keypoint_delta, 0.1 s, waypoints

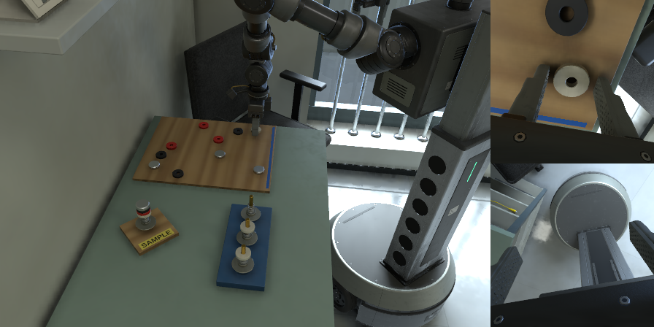R 420 541 1392, 0 100 0, 85 0 53, 110. L 56 813 1176, 0 100 0, 12 0 99, 47. Base. Camera 1616, 2 64 77, 100 -2 0

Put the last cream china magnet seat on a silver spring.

R500500500 L500500500498500480502500520 B500500500
